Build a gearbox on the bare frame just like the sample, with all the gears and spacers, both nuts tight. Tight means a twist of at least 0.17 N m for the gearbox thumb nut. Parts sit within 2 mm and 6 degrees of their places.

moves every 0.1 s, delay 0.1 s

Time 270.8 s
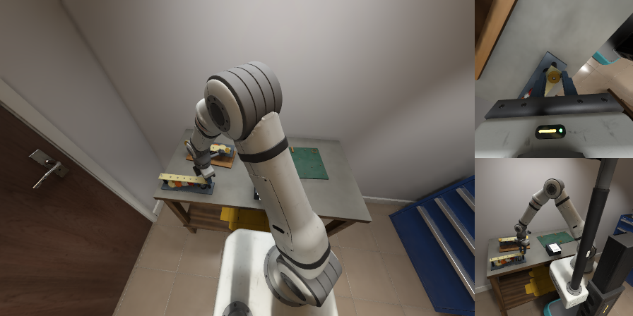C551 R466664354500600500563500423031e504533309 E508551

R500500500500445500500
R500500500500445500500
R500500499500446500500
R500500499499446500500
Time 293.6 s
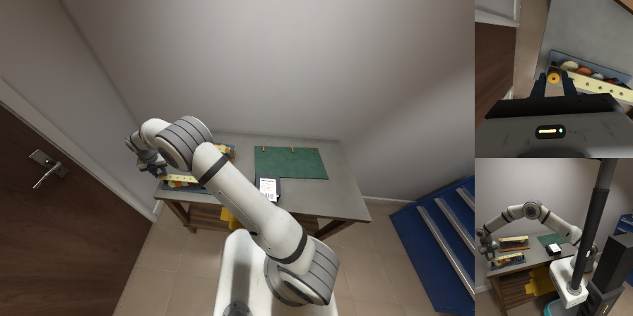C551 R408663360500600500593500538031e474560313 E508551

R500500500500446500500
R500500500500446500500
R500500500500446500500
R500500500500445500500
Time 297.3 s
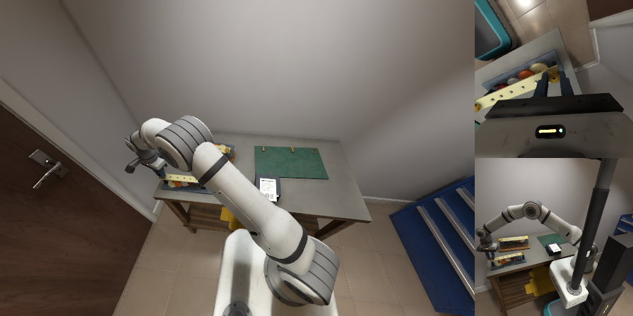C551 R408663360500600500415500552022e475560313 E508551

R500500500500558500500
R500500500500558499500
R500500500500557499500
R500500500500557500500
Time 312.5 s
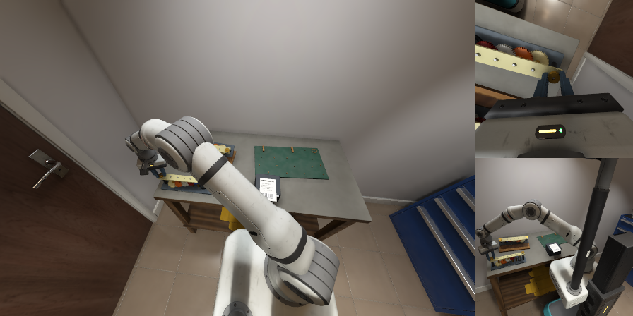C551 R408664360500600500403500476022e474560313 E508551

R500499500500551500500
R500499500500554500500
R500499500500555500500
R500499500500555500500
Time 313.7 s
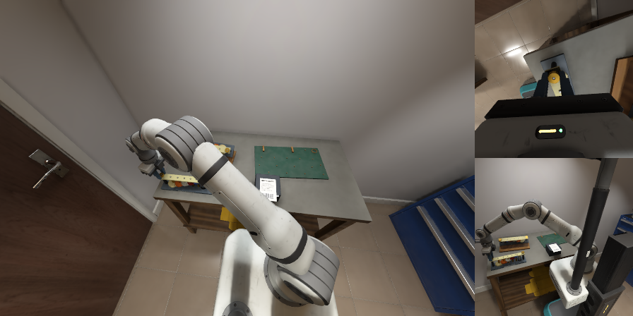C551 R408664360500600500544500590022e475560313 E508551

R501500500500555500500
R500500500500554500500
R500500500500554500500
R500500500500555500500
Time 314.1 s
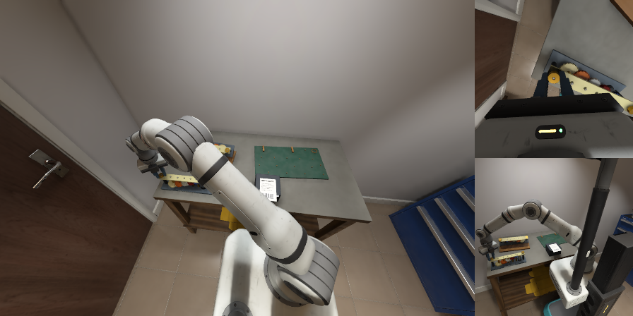C551 R408664360500600500595500532022e475560313 E508551

R500500500500555500500
R500500500500555500500
R500500500500554500500
R500500500500554500500
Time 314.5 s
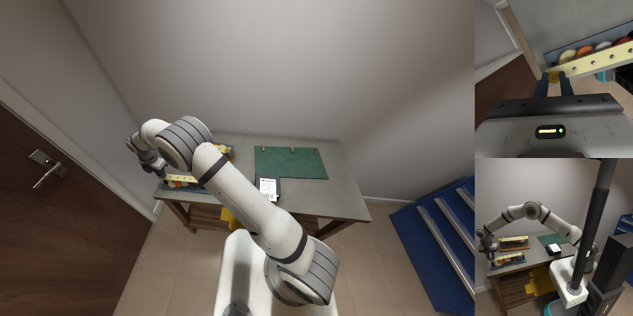C551 R408664360500600500589500455022e474560313 E508551

R500500500500555500500
R500500500500555500500
R500500500500554500500
R500500500500554500500
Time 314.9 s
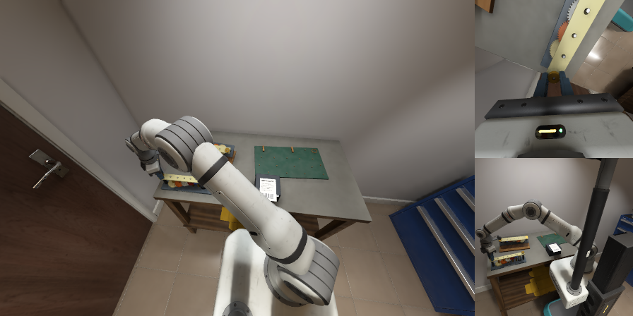C551 R408664360500600500531500405022e474560313 E508551

R500500500500548500500
R500500500500537500500
R500500500500523500500
R500500500500510500500
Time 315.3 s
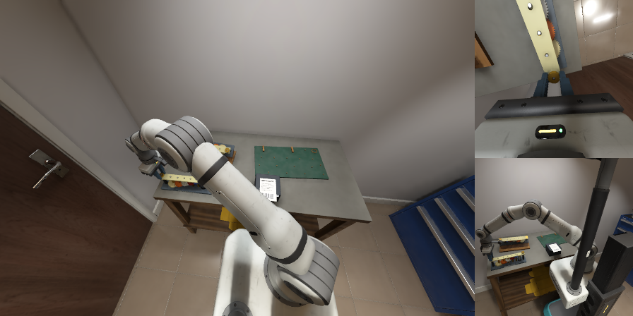C551 R408664360500600500464500407022e474560313 E508551

hold
hold
R500500500500500500510
R500500500500500500509
hold
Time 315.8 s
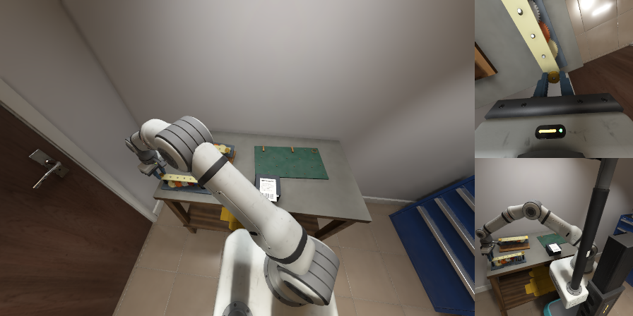C551 R408664360500600500456500410022e474560313 E508551

hold
R500499500500498500500
R500499500500490500500
R500500500500479500500
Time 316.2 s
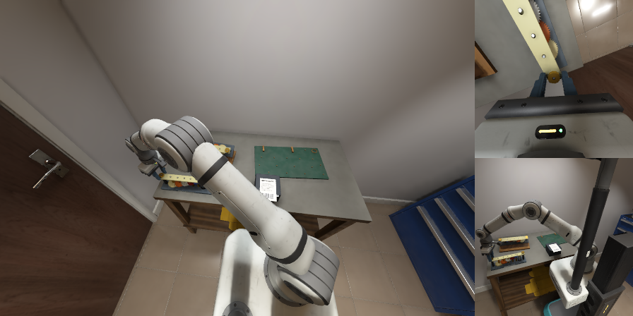C551 R408664360500600500458500409031e474560313 E508551

R501500500500465500500
R501500500500453500500
R500499500500447500500
R500500500499445500500
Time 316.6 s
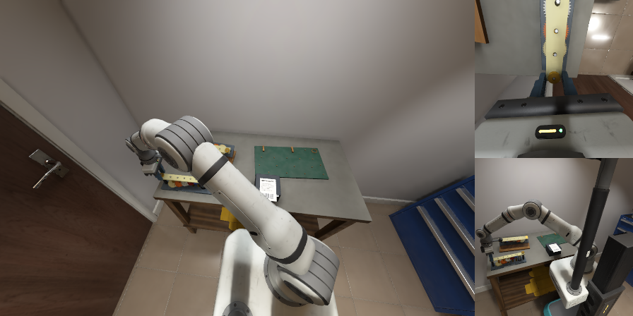C551 R409664360500600501512501401031e474560313 E508551

R500500500499445500500
R500500500500446500500
R500499500500446500500
R500500499500445500500
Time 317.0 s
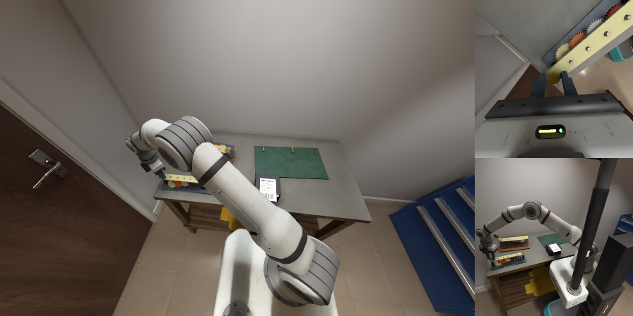C551 R408664360500600500579500439031e474560313 E508551

R500500500500445500500
R500500500500446500500
R500499500500446500500
R500500500500446500500
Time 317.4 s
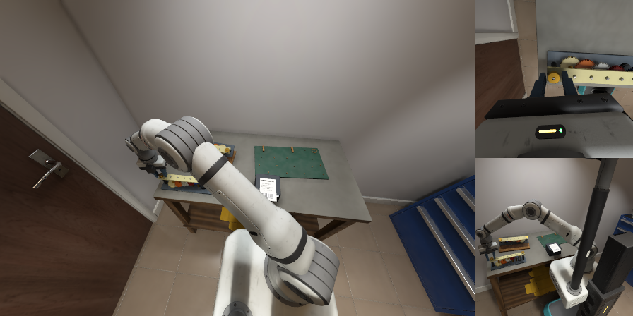C551 R408664360500600500599500514031e474560313 E508551

R500500500500446500500
R500500500500445500500
R500500500500445500500
R500499500500446500500
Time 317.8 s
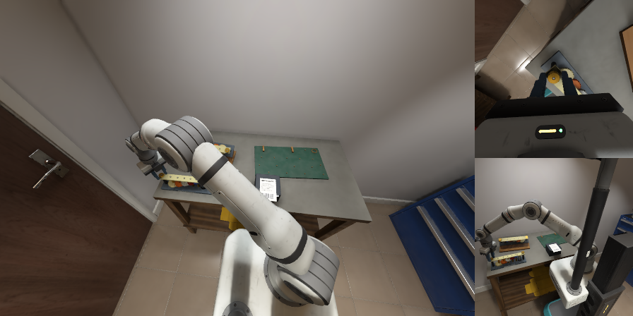C551 R408664360500600500560500580031e474560313 E508551

R500500500500446500500
R500500500500445500500
R501500500500445500500
R500499500500446500500
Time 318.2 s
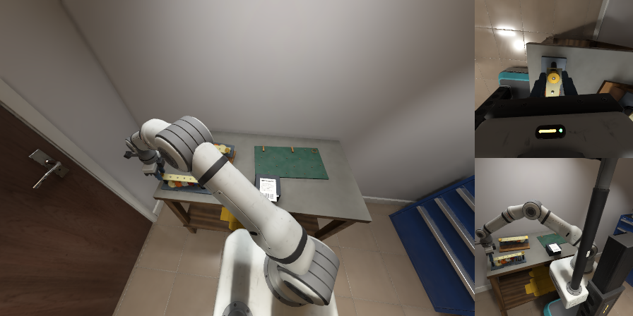C551 R408664360500600500485500599031e474560313 E508551

R500499500500446500500
R500500500500446500500
R500500500500445500500
R500500500500445500500
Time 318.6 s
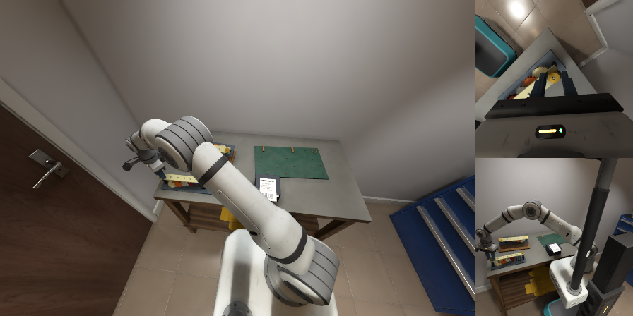C551 R408664360500600500419500559031e474560313 E508551

R500500499500446500500
R500500499500448500500
R500499500500458500500
R500499500500470500500
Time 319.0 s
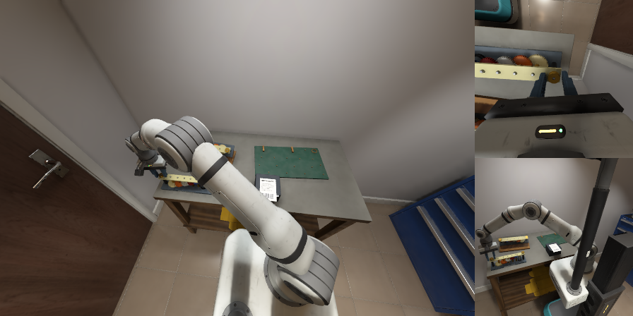C551 R408664360500600500401500487031e474560313 E508551

R500500500500484500500
hold
hold
hold
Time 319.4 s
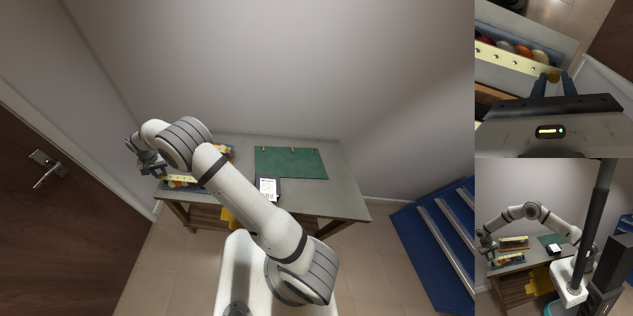C551 R408664360500600500405500467031e474560313 E508551

R501500500500500500469
hold
hold
hold
hold
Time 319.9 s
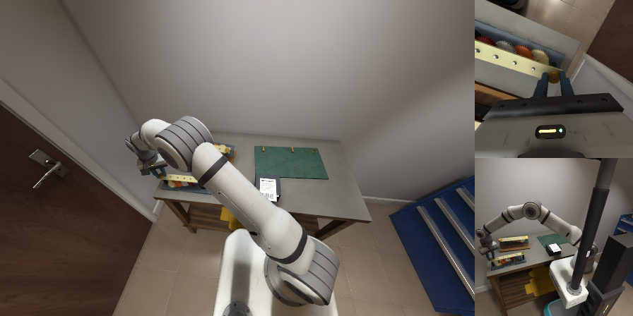C551 R409664360500600500406500467022e474560313 E508551

hold
R500499500500506500500
R500499500500516500500
R500499500500529500500
R500499500500544500500
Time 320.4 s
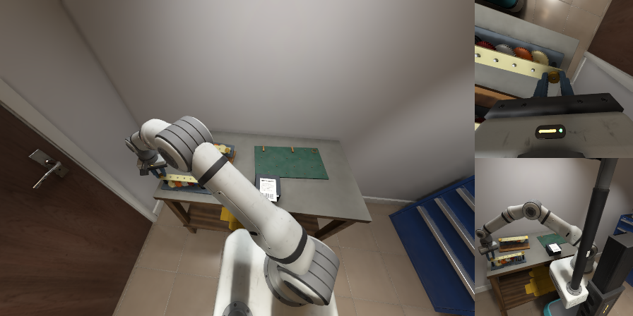C551 R408664360500600500403500477022e474560313 E508551

R500499500500553500500
R500500500500556500500
R501500500500557500500
R501500500500557500500
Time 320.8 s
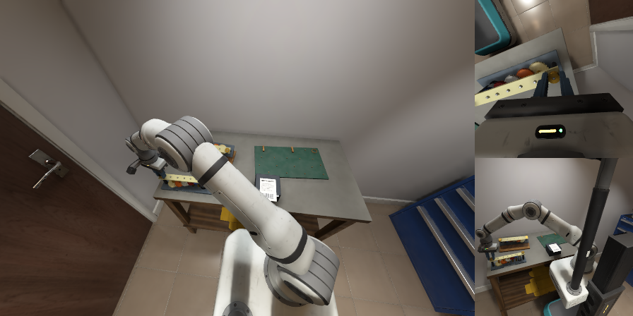C551 R408664360500600500411500546022e474560313 E508551

R501500500500557500500
R501500500500557500500
R501500500500557500500
R501500500500557499500
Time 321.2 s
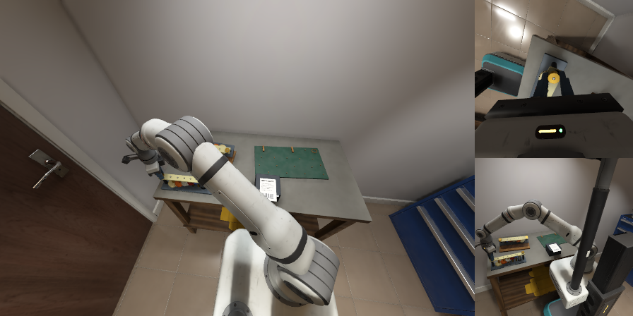C551 R408664360500600500474500596022e474560313 E508551

R501500500500557499500
R501500500500557500500
R501500500500557500500
R501500500500557500500
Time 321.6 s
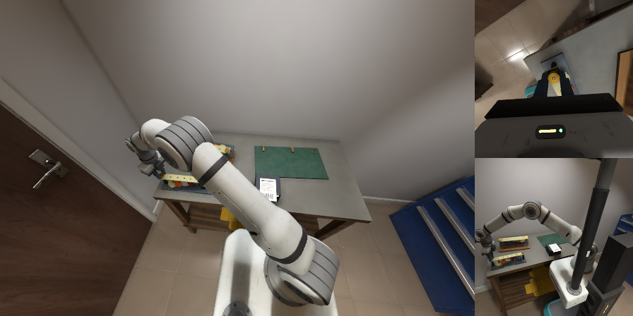C551 R408664360500600500553500585022e474560313 E508551

R501500500500557500500
R501500500500557500500
R501500500500557500500
R501500500500557500500
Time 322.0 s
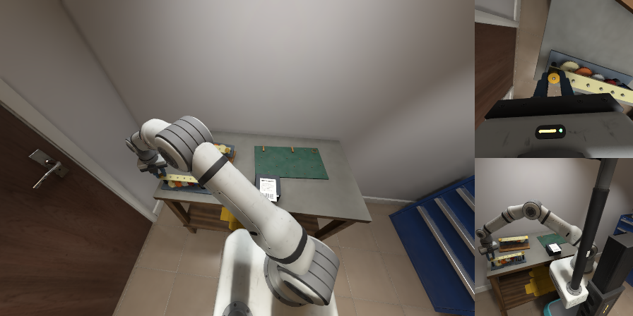C551 R408664360500600500598500518022e474560313 E508551

R501500500500557500500
R500500500500557500500
R500500500500550500500
R500500500500538500500
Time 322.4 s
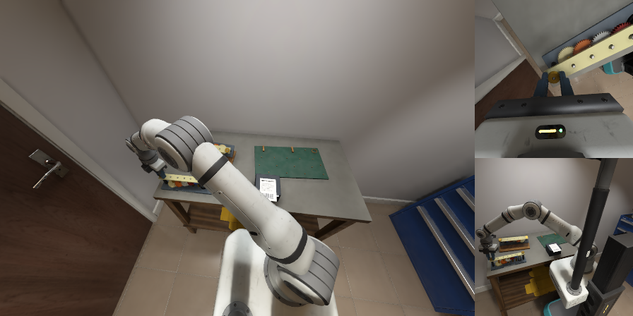C551 R408664360500600500580500440022e474560313 E508551

R500500500500524500500
R500500500500512500500
hold
hold
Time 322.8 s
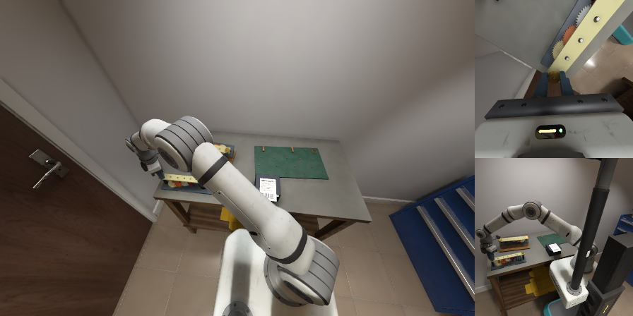C551 R408664360500600500553500415022e474560313 E508551

R500500500500502500516
hold
hold
hold
hold
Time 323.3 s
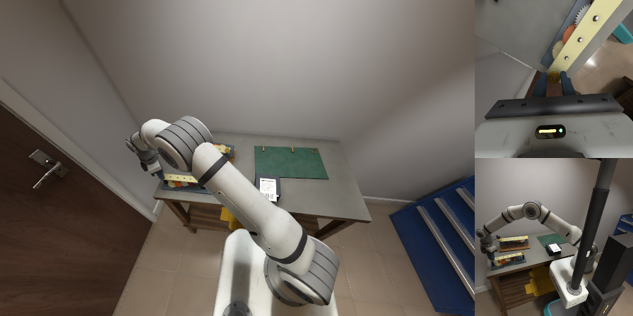C551 R408664360500600500552500415031e474560313 E508551

hold
R500498500
R500493500
R500485500
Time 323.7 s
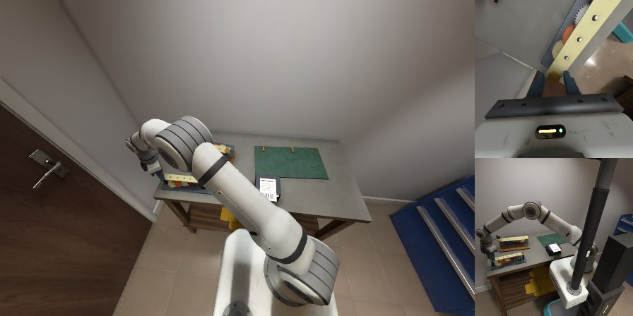C551 R409664360500600500552500414038e474560313 E508551

R502472498
R505461496
R513455490
R522455484
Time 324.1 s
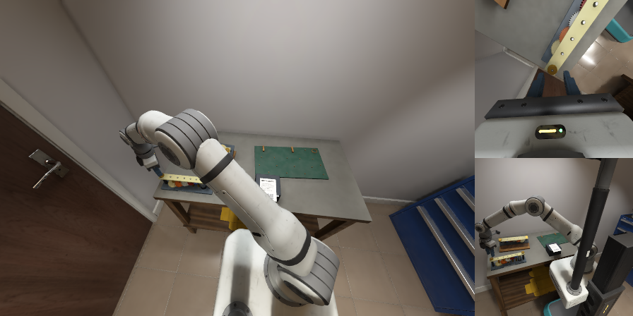C551 R410651359500600500552500414038e477554310 E508551

R531460478
R536467474
R537474474
R534480476
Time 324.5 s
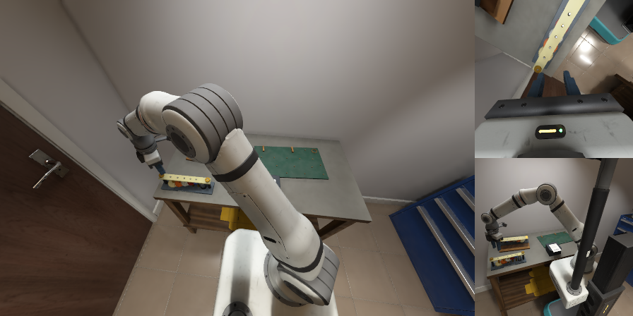C551 R423636350499600501552501414038e489538302 E508551

R526487481
R516492488
R508496495
hold
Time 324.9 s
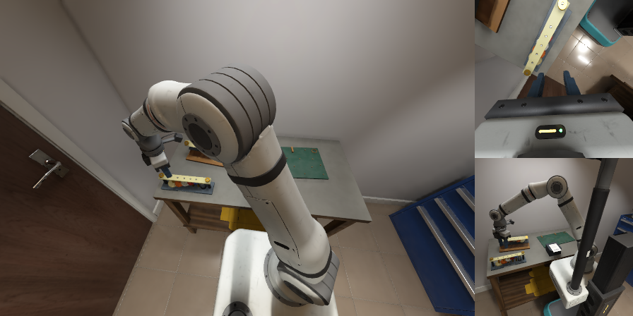C551 R432630343500600501552501414038e499529295 E508551

R500500500
hold
hold
hold
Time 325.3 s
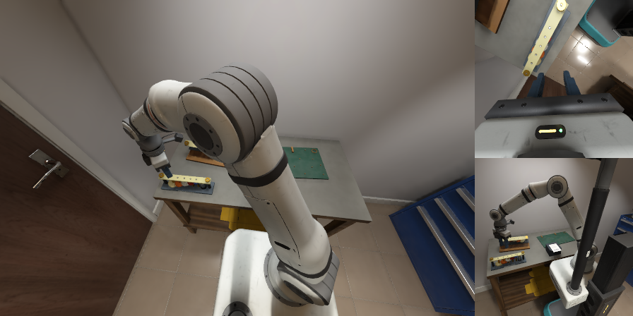C551 R433630343500600500552500414038e500528295 E508551

hold
hold
hold
hold
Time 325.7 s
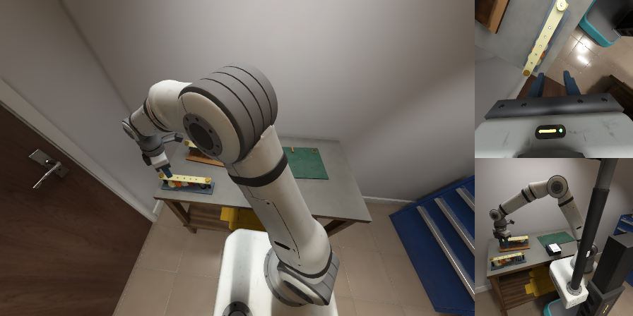C551 R433630343500600500552500414038e499528295 E508551

hold
hold
hold
hold
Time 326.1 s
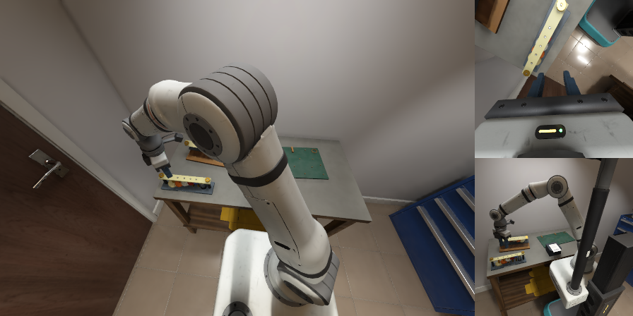C551 R433630343500600500552500414038e499528295 E508551

done
